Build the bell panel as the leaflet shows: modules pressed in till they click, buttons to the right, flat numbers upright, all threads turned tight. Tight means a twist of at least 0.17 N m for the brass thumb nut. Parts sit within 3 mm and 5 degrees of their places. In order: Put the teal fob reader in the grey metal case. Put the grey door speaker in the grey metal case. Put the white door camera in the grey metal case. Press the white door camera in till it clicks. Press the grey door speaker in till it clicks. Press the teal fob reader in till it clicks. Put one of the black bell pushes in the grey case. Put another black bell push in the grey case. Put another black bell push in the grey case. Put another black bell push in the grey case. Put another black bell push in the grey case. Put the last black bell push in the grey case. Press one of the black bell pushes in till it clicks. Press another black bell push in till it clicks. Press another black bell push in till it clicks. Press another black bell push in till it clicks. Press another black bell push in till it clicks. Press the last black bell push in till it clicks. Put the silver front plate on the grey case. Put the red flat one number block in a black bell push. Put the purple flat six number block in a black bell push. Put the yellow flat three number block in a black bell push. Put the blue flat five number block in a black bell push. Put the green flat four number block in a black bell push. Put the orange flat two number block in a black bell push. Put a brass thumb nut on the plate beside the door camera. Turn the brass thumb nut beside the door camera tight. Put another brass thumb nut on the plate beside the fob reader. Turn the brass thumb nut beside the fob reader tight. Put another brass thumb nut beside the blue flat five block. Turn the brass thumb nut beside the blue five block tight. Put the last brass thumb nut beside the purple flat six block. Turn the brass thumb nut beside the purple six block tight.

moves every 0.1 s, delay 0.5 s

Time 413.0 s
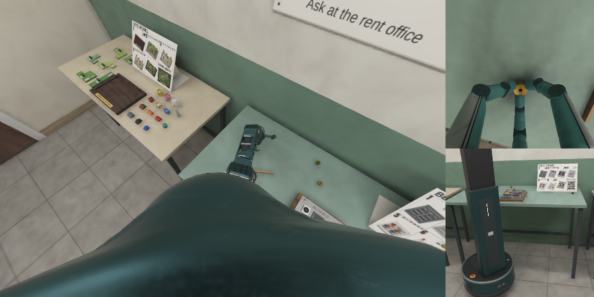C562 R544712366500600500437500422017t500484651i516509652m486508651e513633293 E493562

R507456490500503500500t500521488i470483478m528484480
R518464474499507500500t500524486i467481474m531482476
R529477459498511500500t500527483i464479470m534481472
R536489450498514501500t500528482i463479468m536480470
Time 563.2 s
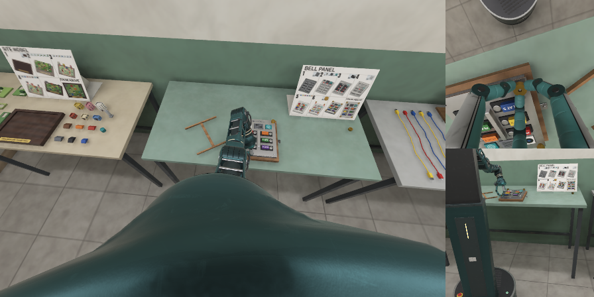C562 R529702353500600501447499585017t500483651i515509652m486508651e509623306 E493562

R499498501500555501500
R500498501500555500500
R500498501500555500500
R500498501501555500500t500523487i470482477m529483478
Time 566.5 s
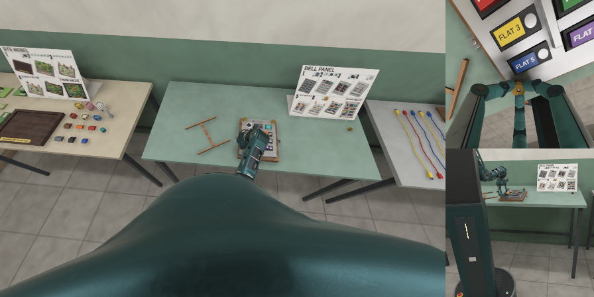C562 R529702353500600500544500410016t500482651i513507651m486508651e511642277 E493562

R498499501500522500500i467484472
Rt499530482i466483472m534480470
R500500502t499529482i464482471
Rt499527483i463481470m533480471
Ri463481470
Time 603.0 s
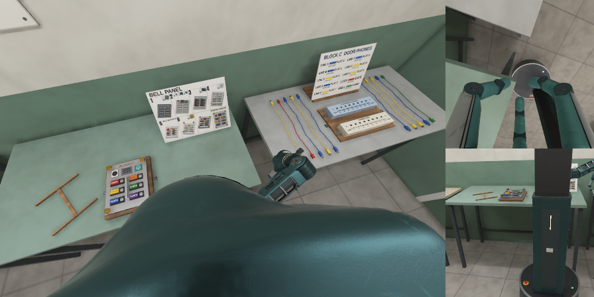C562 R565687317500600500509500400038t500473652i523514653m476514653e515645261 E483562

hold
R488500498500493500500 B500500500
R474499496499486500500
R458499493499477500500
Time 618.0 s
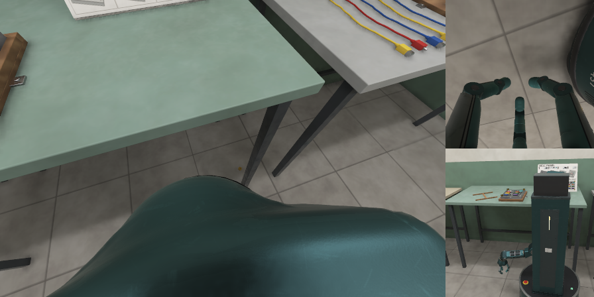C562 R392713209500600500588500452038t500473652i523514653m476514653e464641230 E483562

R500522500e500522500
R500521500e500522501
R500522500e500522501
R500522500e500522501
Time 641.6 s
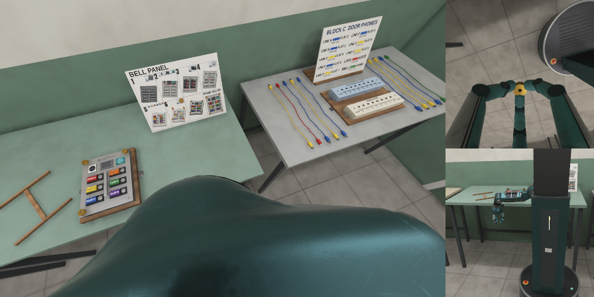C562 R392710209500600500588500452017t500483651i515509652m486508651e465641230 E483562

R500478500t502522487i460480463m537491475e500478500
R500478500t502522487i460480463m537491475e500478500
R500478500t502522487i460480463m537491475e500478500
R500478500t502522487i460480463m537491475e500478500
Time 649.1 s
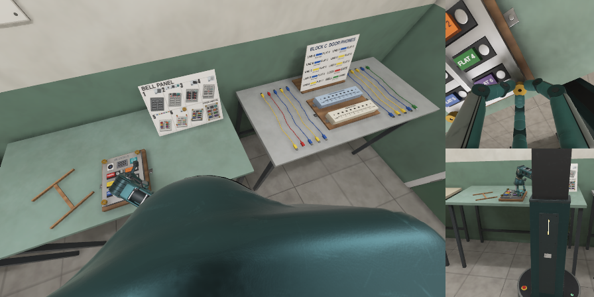C562 R399701299500600500578500438017t500483651i515508651m486508651e472644258 E483562

Rt502522488i460480464m537492476
Rt502522488i460480464m537492476
R500501500500510500500t502522488i460480464m537492476
R500501500500530500500t502522488i460480464m537492476
R500501500500547500500t502522488i460480464m537492476
R500501500500555500500t502522488i460480464m537492476
R500501500500558500500t502522488i460480464m537492476
R500501500500560500500t502522488i460480464m537492476
R499501501500560499500t502522488i460480464m537492476
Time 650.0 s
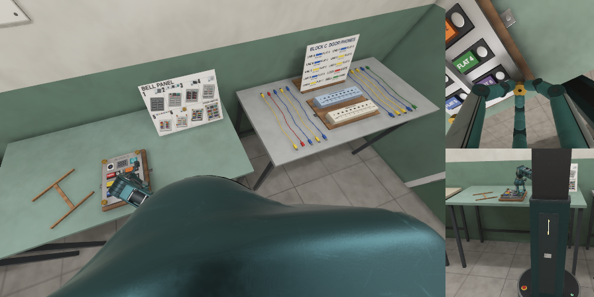C562 R399701299500600500571500430017t500483651i515508651m486508651e471644258 E483562

R499501501500559499500t502522488i460480464m537492476
R500500501500559499500t502522488i460480464m537492476
R500500501500559500500t502522488i460480464m537492476
R500501501500559500500t502522488i460480464m537492476
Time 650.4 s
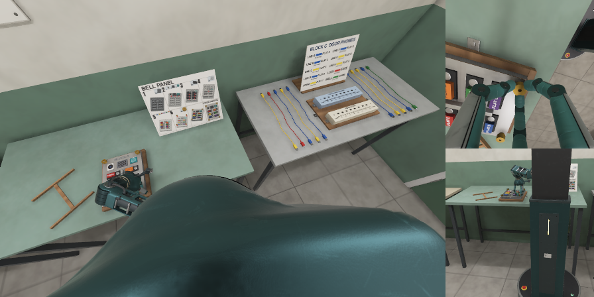C562 R399701299499600500501500400017t500483651i515508651m486508651e463641259 E483562

R500500501499559500500t502522488i460480464m537492476
R500500501499560500500t502522488i460480464m537492476
R500500501499559501500t502522488i460480464m537492476
R500500500500560501500t502522488i460480464m537492476
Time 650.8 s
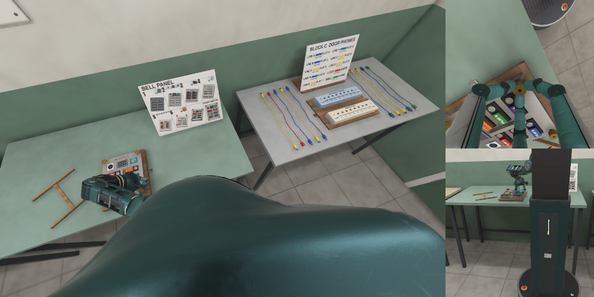C562 R399701300500600500426500433017t500483651i515508651m486508651e448631264 E483562

R500500500500560501500t502522488i460480464m537492476
R500501501499560500500t502522488i460480464m537492476
R500501501499559501500t502522488i460480464m537492476
R500501501499559501500t502522487i460480464m537492476
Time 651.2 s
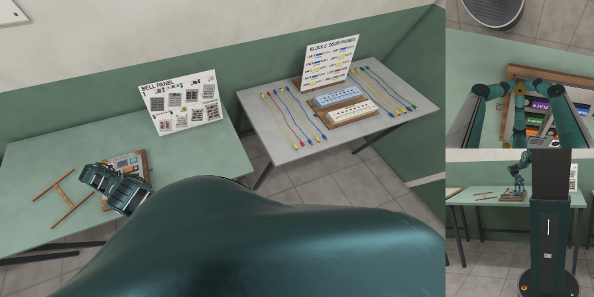C562 R399701300500600501401500512017t500483651i515508651m486508651e436617274 E483562

R500501500500559502500t502522487i460480464m536492476
R500501500500560501500t502522487i460480464m536492476
R500501500501560501500t502522487i460480464m536492476
R500501500501560502500t502522488i460480464m536492476
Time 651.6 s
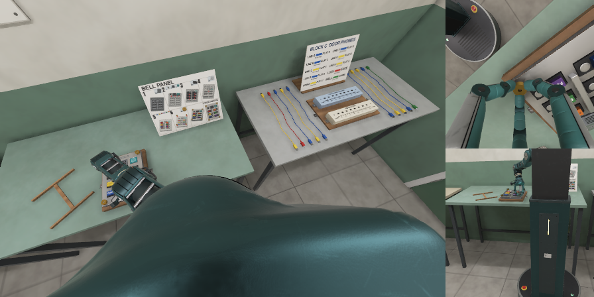C562 R399701299501600501443500582017t500483651i515508651m486508651e438615281 E483562

R500501500501560502500t502522487i460481464m536492476
R500501500500560502500t502522488i460481464m536492476
R500501500501560501500t502522487i460481464m536492476
R500501500501560501500t502522487i460481464m536492476
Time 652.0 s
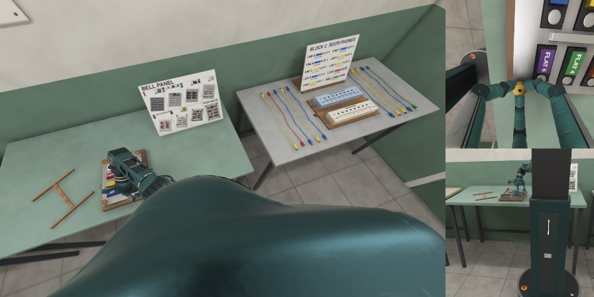C562 R399701299502600500523500597017t500483651i515508651m486508651e453629278 E483562

R500501500501558501500t502522487i460481464m536492476
R500501500501552501500t502522487i460481464m536492476
R499501500502533501500t502522487i460481464m536492476
Rt502522488i460481465m536492476
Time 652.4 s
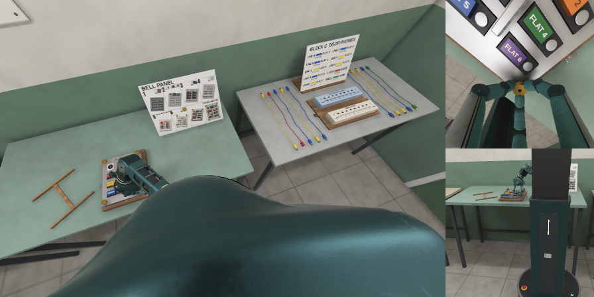C562 R399701299501600499588499547017t500483651i515508651m486508651e466639270 E483562

R500500500501502501500t502522488i460481464m536492476
Rt502522488i460481464m536492476
Rt502522488i460481464m536492476
Rt502517491i468484475m528490482
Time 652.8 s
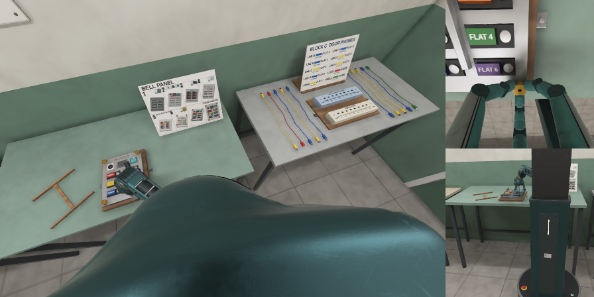C562 R399701299501600499596499473017t500483651i514508651m486508651e472643261 E483562

Rt501506498i487494494m511498496
Rt500499500i500500501m499500500
Rt500499500i501500500
Rt500498499i501500499m499501499
Rt500498500i501501499m499501500
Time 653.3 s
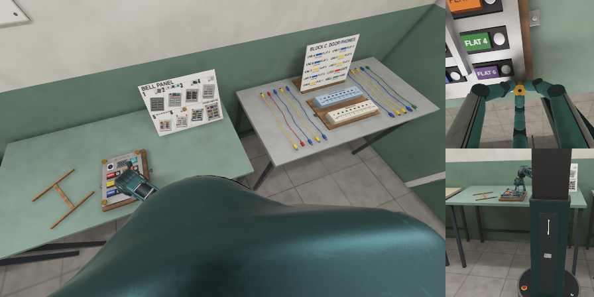C562 R399701299500600500595500468017t500483651i515508651m486508651e473644260 E483562

Rt500497500i502501499m498501500
Rm498501500
Rt500500499
Rt500499500i502501500m497502500
Rt500499501i502501501m497502501
R500498500t500498501
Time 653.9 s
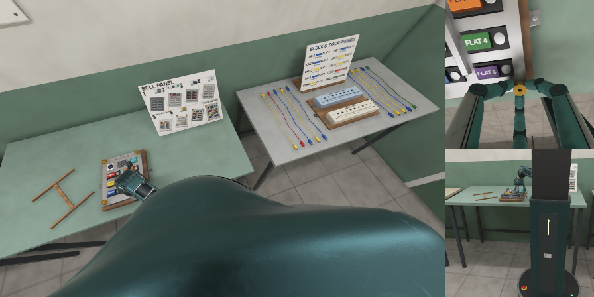C562 R399701299500600500595500468023t500480651i517510652m484509651e473644260 E483562

R500496500500497500500
R500495501500479500500
R500496501500459500500
R500497501500446500500
R500498502500442500500
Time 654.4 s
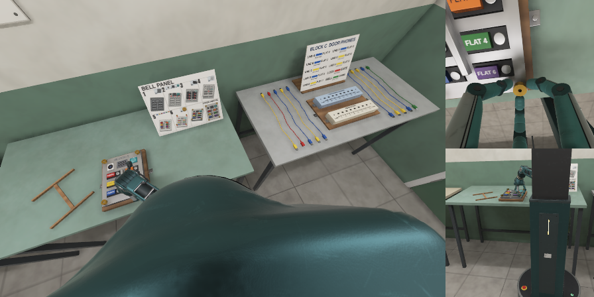C562 R399701299500600500595500468030t500477652i520512652m480512652e473644260 E483562

R499499502499441500500i501500500
R499500501499441500500
R499499500499441500500
R500499500499441500500
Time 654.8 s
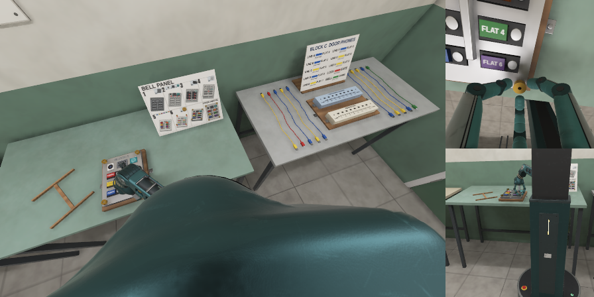C562 R399700299500600500600500506031t500476652i520512652m479512652e472643262 E483562

R500499500499441500500
R500500500500441500500
R499499500500441499500
R499499500500441499500
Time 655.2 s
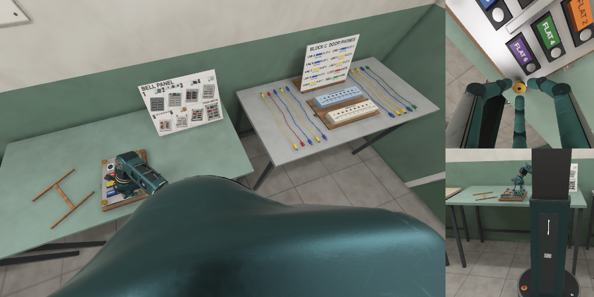C562 R399700299500600501562499578031t500476652i521512652m479512652e464638271 E483562

R499499500500441499500
R500500499500440500500
R500499499500440500500
R500500500500441500500
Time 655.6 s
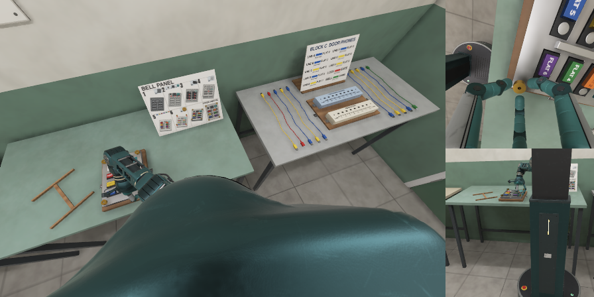C562 R399700299499600500482500598031t500476652i521512652m479512652e451627279 E483562

R500500500501441500500
R500500500501441500500
R500500499501441500500
R500501500501441501500
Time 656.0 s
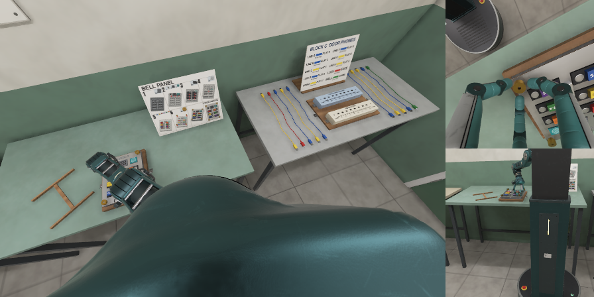C562 R399700299500600499414500551031t500476652i521512652m479512652e438615280 E483562

R500501500501441501500
R500500500501441501500
R500500500500440500500
R501501500500440500500
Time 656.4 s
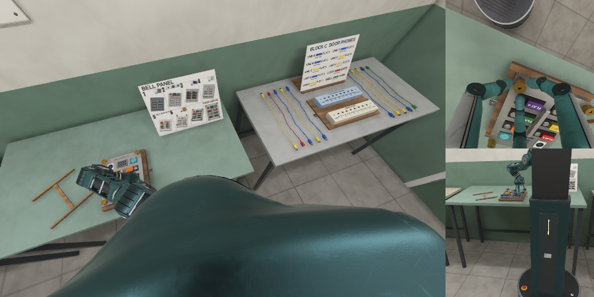C562 R399699299500600499405500470031t500476652i521512652m479512652e440622271 E483562

R501501500500441501500
R501501500500441501500
R500502500500443501500
R500504500500445502500
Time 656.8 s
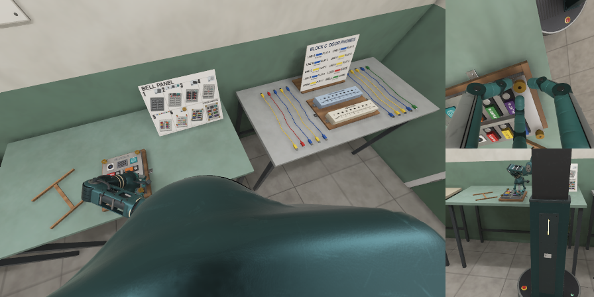C562 R399699299500600499459499409031t500476652i521512652m479512652e452634262 E483562

R500504500500459502500
R500502500500480501500
hold
hold
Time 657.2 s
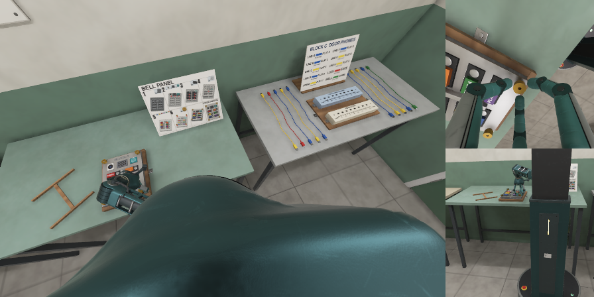C562 R399700299501600500542499409031t500476652i521512652m479512652e465642259 E483562

hold
hold
hold
R501501500
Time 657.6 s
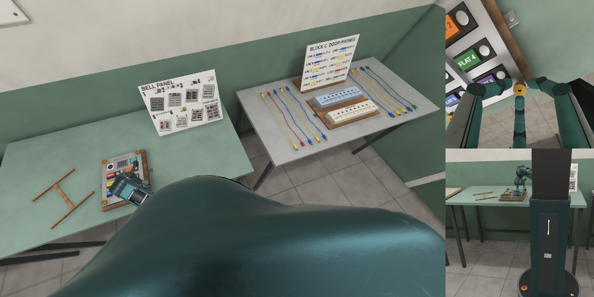C562 R399701299500600501578500438031t500476652i521512652m479512652e471644258 E483562

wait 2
R500500499
hold
Rt500502500i498499500m503498500
Rt500504500i496498500m504498500
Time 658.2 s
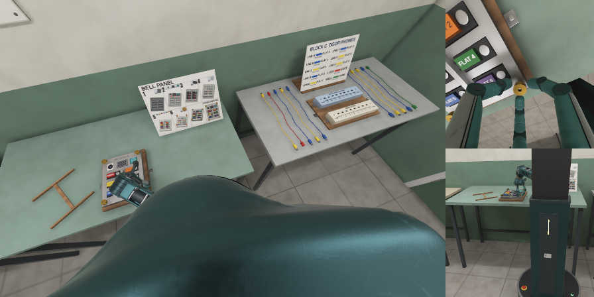C562 R399701299500600500578500438031t500476652i521512652m479512652e472644258 E483562

Rm504498500
Rt500504500i496498500m504497500
Rt500504500i496498500m504498500
Rt500499500i496498500m504497500
Rt500506497i492495496m509495495
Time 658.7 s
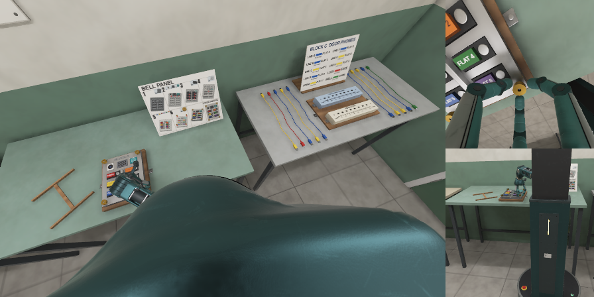C562 R399701299500600500578500438029t500477652i520512652m481511652e472644258 E483562

R500500500t500519490i477487485m523487484
Rt500529482i466480472m534480471
Rt500531481i465479470m535479469
hold
Ri466480471
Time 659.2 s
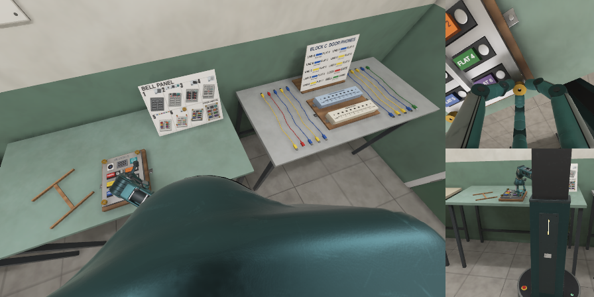C562 R399701299500600500578500438021t500480653i517510653m485509653e472644258 E483562

R499499501500505500500t500525486i472483479m528483478
R500499501500523500500t500522488i475485483m525485482
R500499500500543500500t500526485i471482477m530482476
R500499500500554500500t500529482i468481473m533480472
